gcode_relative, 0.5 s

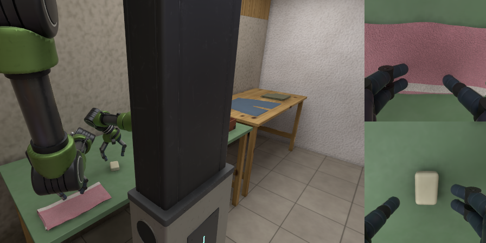R 551 -197 82, 0 0 -100, 34 94 0, 70, tips 0 -45 146, 12 43 147, -12 43 147. L 430 73 64, 0 0 -100, 9 100 0, 47, tips 0 33 146, 12 -31 146, -12 -32 147. Base. Camera -395 333 665, 62 -70 -35, -75 -67 2

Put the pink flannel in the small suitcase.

T1 G91 G1 X5.7 Y-0.3 Z-2.8 A0.0 B0.0 C-3.2 S71.0
T2 G91 G1 X0.8 Y-3.8 Z-1.7 A0.1 B0.0 C2.3 S47.2
